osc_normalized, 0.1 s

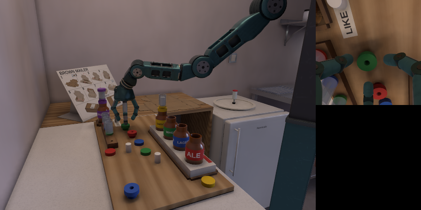R 525 375 981, -1 0 -100, -95 -32 1, 58, tips 0 -37 153, 32 19 152, -32 19 153. Base. Camera -162 963 1314, 62 -73 -28, -77 -64 0

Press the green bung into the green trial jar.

[0.004, 0.001, -0.008, 0.000, 0.000, 0.000, 0.21, 0.000, 0.000, 0.000, 0.000, 0.000, 0.000, 0.000, 0.000, 0.000, 0.000, 0.000, 0.000]
